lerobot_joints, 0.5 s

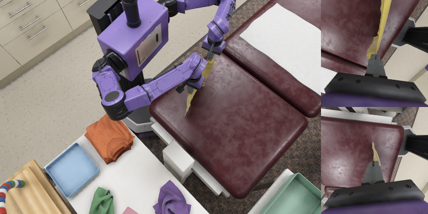R joints 124 33 77 107 -28 -107 8, 428 -71 1023, 1 0 -100, -99 -11 -1, 3. L joints 96 45 108 117 52 138 -62, 405 137 1024, 0 0 -100, -99 -11 0, 2. Torso joints 672. Base. Camera 654 -547 2024, -26 30 -92, 80 60 -4
{"right_j1.pos": 123.8, "right_j2.pos": 32.5, "right_j3.pos": 77.4, "right_j4.pos": 106.5, "right_j5.pos": -27.7, "right_j6.pos": -107.0, "right_j7.pos": 8.1, "right_grip.pos": 3, "left_j1.pos": 96.5, "left_j2.pos": 45.5, "left_j3.pos": 108.2, "left_j4.pos": 116.7, "left_j5.pos": 52.1, "left_j6.pos": 138.1, "left_j7.pos": -61.9, "left_grip.pos": 2, "t1.pos": 672.1, "forward.pos": 0.0, "left.pos": 0.0, "turn_left.pos": 0.0}

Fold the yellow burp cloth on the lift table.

{"right_j1.pos": 136.2, "right_j2.pos": 34.8, "right_j3.pos": 75.7, "right_j4.pos": 116.4, "right_j5.pos": -17.6, "right_j6.pos": -105.0, "right_j7.pos": 28.8, "right_grip.pos": 6, "left_j1.pos": 103.4, "left_j2.pos": 45.6, "left_j3.pos": 106.6, "left_j4.pos": 115.7, "left_j5.pos": 57.0, "left_j6.pos": 139.6, "left_j7.pos": -78.8, "left_grip.pos": 5, "t1.pos": 671.7, "forward.pos": 0.1, "left.pos": 0.0, "turn_left.pos": 0.0}
